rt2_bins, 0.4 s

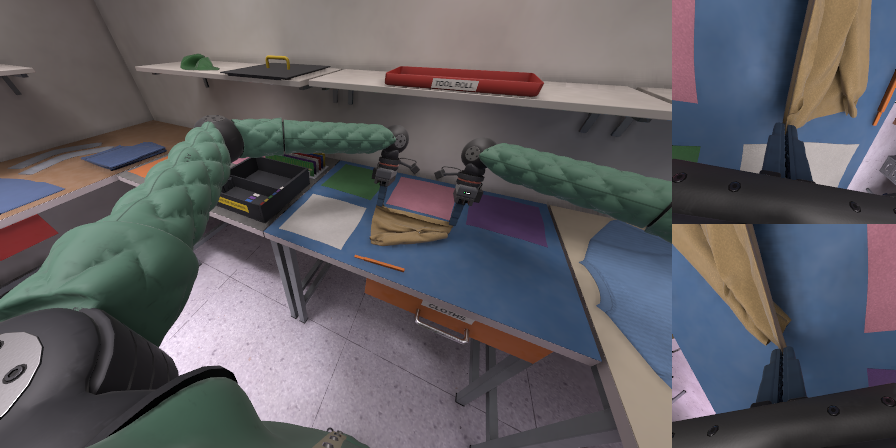R 791 -83 822, -31 1 -95, 95 -3 -31, 2. L 793 157 825, -31 1 -95, -95 3 31, 2. Base. Camera 142 35 1286, 69 31 -66, 41 -91 0

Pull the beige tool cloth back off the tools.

0 140 128 103 128 148 128 255 139 128 103 130 146 128 255 128 128 128
